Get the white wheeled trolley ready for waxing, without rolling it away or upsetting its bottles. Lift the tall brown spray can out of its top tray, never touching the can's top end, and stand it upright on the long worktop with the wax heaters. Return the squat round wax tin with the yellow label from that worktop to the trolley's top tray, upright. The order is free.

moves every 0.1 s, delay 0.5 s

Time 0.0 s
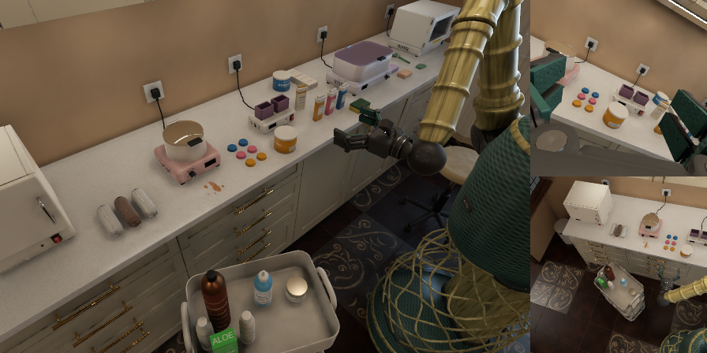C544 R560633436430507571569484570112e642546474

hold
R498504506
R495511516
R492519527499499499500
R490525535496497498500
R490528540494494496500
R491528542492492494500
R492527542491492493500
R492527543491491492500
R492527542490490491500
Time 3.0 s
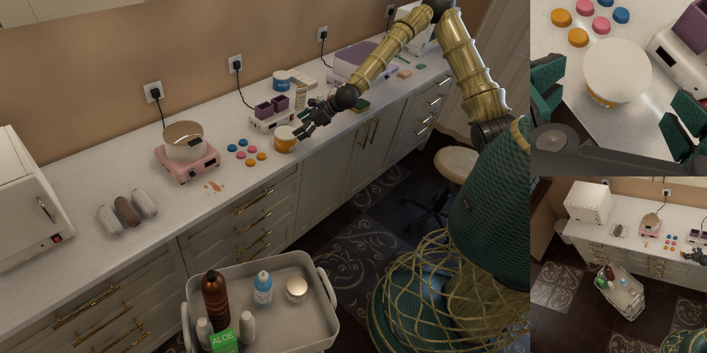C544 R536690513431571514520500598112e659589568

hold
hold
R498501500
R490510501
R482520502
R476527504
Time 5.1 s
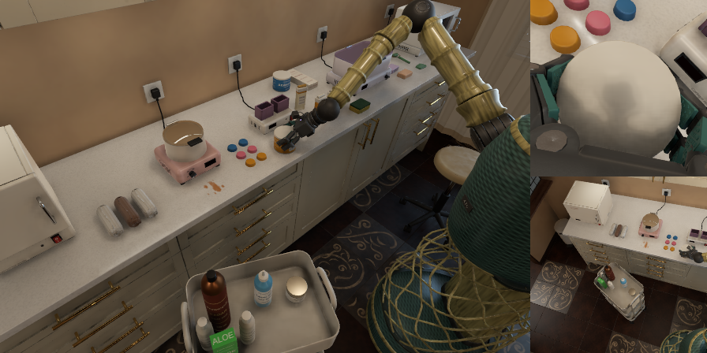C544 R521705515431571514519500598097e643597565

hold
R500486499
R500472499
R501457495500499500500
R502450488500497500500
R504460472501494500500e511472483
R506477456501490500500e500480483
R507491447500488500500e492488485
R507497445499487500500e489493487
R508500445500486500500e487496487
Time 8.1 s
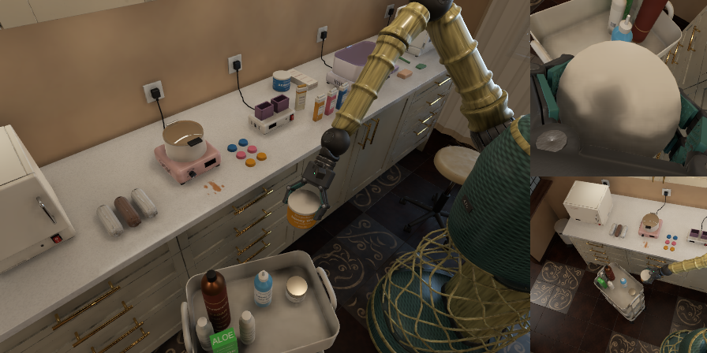C544 R531691398464571439414500551097e615565487

R494510447499486500500
R494516449499487501500
R494523452499488501500
R495531458500491500500
R496540466500493500500
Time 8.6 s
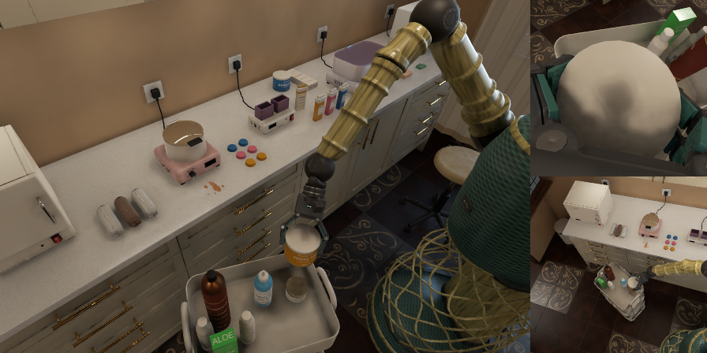C544 R529696369484571432403500523097e607573458

R497547477
R498551487e474542500
R499550495e473543510
R499546499
R499537501
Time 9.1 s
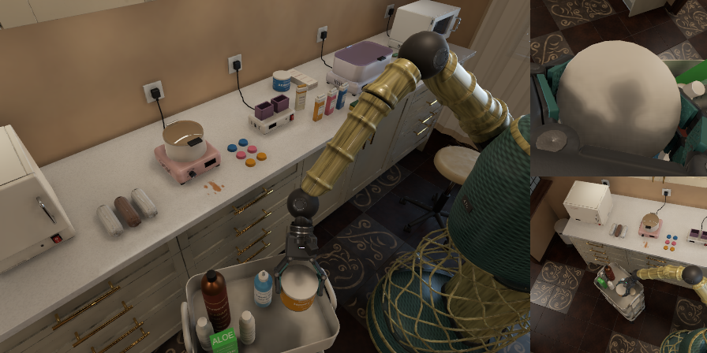C544 R526709343500571430400501501097e596591439

R500525502
R500512502
hold
hold
hold
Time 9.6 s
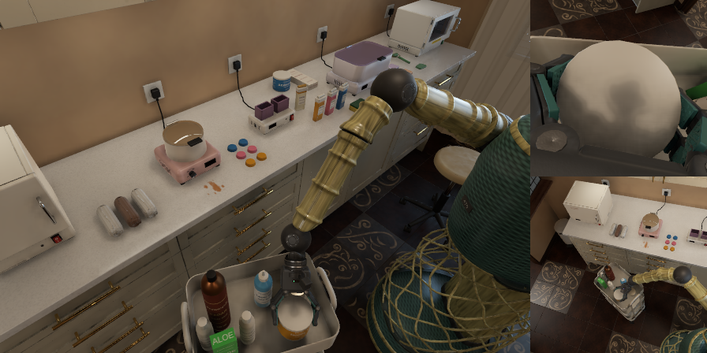C544 R525736337501571429400500499097e584612440

hold
hold
R501498501
R501498502
hold
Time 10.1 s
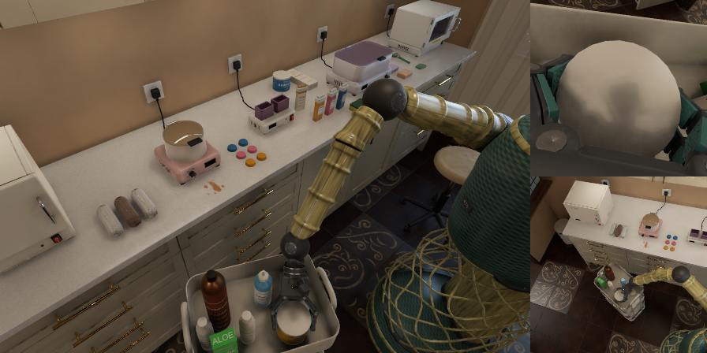C544 R525741337500571429400500499097e582614441

hold
hold
R500500500
R500502500
R501504500
R501504500
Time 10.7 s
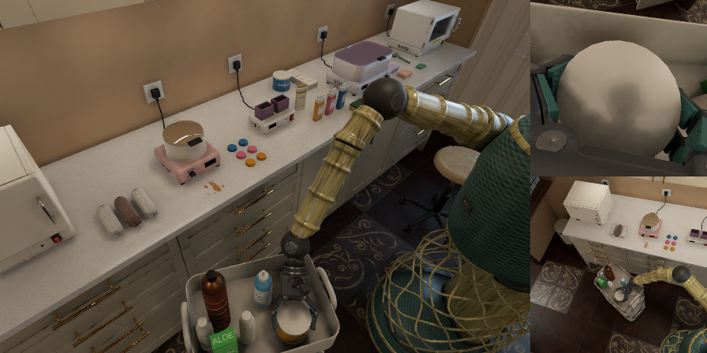C544 R525741338500571429400500499097e582614441

R500504501
R500504501
R501504500
R500499500
R501498500
hold
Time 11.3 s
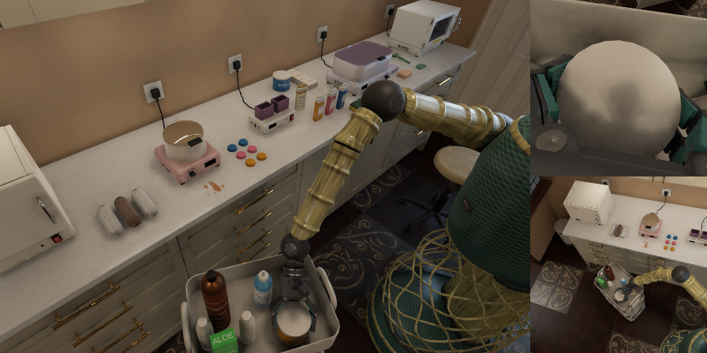C544 R525743338500571429400500499097e582616441

hold
hold
hold
R500500500500500500515
hold
